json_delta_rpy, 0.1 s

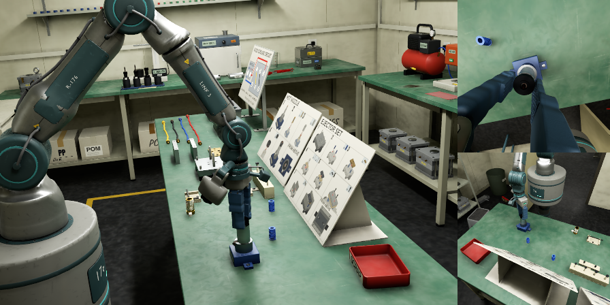R 515 105 115, -1 0 -100, -40 -92 0, 35. Base. Camera 475 -1077 684, 2 95 -30, 100 -4 -7

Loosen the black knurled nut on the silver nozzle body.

{"arm": {"position": {"x": -0.1, "y": 0.0, "z": 0.0}, "rotation": {"roll": -0.2, "pitch": -0.2, "yaw": 0.0}, "grip": 0.22}}
